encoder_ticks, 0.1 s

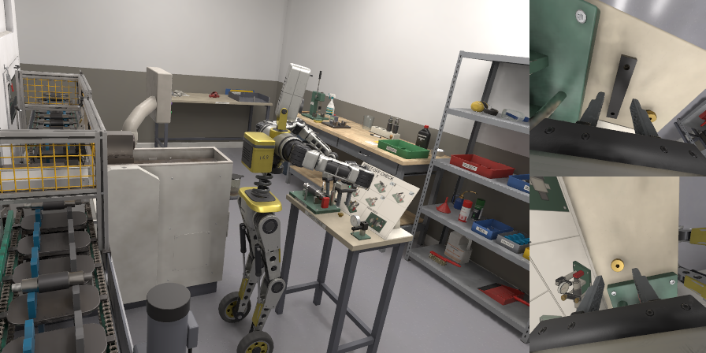R joints 77 35 -93 104 78 -83 -25, 412 -118 77, -1 -1 -100, -100 -8 1, 50. L joints 93 29 -122 84 -76 49 -30, 495 123 41, 4 -20 -98, 98 19 0, 46. Torso joints 480. Base. Camera -808 -1735 862, 39 86 -33, 92 -38 12
2926,2450,994,3234,2932,1099,1766,50,3110,2377,655,3005,1182,2611,1702,46,480,0,0,2048

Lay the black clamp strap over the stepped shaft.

2926,2450,994,3233,2932,1099,1765,50,3082,2367,651,2984,1170,2591,1698,46,480,0,0,2048
